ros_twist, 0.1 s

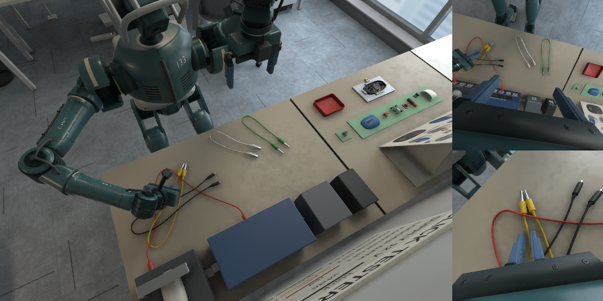R 417 -134 16, -43 36 -83, 64 77 0, 12. L 377 178 386, 0 0 -100, 0 100 0, 110. Base. Camera 769 -85 813, -44 21 -87, 44 90 0

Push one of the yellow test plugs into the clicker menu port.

right_twist: {linear: {x: -0.003, y: -0.005, z: 0.000}, angular: {x: -0.04, y: 0.04, z: -0.08}}
right_gripper: {position: 0.009}
left_twist: {linear: {x: 0.000, y: 0.000, z: 0.000}, angular: {x: 0.00, y: 0.00, z: 0.00}}
left_gripper: {position: 0.110}
cmd_vel: {linear: {x: 0.000, y: 0.000}, angular: {z: 0.00}}
